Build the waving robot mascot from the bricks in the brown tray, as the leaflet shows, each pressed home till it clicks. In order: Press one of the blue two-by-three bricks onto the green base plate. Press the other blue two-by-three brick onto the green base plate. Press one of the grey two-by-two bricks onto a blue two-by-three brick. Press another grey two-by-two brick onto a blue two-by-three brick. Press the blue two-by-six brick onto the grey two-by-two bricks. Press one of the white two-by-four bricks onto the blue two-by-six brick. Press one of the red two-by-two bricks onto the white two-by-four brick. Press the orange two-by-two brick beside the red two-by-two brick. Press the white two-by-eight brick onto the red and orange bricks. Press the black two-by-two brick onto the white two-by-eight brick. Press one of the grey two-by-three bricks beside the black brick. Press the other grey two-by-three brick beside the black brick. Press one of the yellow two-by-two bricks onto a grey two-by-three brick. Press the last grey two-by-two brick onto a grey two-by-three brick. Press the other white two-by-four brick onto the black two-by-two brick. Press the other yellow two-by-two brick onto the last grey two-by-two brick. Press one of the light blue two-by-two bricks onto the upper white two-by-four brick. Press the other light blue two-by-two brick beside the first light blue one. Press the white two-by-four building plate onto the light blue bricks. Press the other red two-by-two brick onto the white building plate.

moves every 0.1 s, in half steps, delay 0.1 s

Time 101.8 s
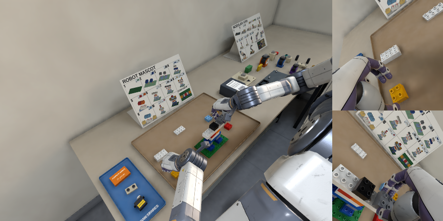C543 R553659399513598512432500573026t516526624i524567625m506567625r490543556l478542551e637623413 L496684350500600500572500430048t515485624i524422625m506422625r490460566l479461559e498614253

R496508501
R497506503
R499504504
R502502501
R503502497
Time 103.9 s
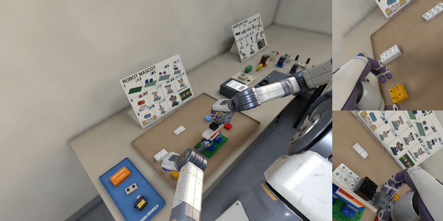C543 R553661399513598513431500573030t515524624i524569625m506569625r490543556l478542551e638624412 L496684350500600500572500430048t515485624i524422625m506422625r490460566l479461559e498614253

R501474503499500502500t500496500i500504500m500504500r500499503l500499503
R505452510496500505500t500499500i500501500m500501500r500498507l501498506
R517448542490502509500r500500504e537472532
R530466572486502514500t500501500r500500504l500500503e575460541
R538514592483504517500r500500502l500500502
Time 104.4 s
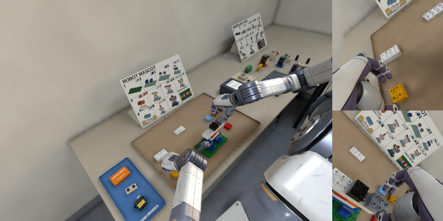C543 R554653402510599510432500573039t515519624i524573625m506573625r490541562l479540556e640621415 L496684350500600500572500430048t515485624i524422625m506422625r490460566l479461559e498614253

R538562590483504519500r500500502l500500502
R535596582483504519500l501499502
R530606570483504519500r500500501
R524606557485504518500r500499501
R520594545486502514500e534496489
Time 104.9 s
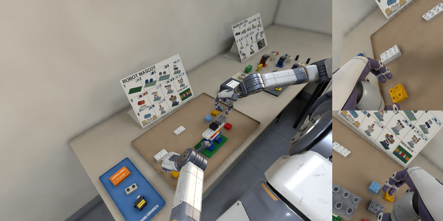C543 R562667422495600495434500575038t515520624i524573625m506573625r490541565l479539559e664614417 L496684350500600500572500430048t515485624i524422625m506422625r490460566l479461559e498614253

R513574530492502510500r500499501e515500493
R509552518495502507500e505504493
R504530506e503508492
hold
R498500499
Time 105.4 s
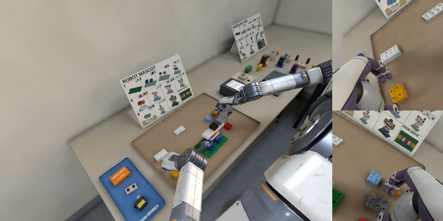C543 R565684429487598489435500576038t515520624i524573625m506573625r490540566l479539559e668614415 L496684350500600500572500430048t515485624i524422625m506422625r490460566l479461559e498614253

hold
hold
R500518500
R500534500
R500540500
R500530500
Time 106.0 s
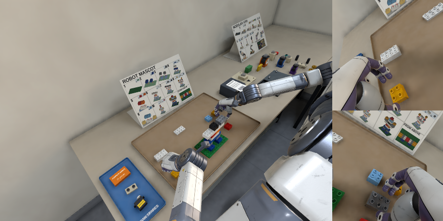C543 R565687429487598489435500576038t515520624i524573625m506573625r490540566l479539559e667616414 L496684350500600500572500430048t515485624i524422625m506422625r490460566l479461559e498614253

R500518500
hold
hold
Rm500502501
Rm500501500
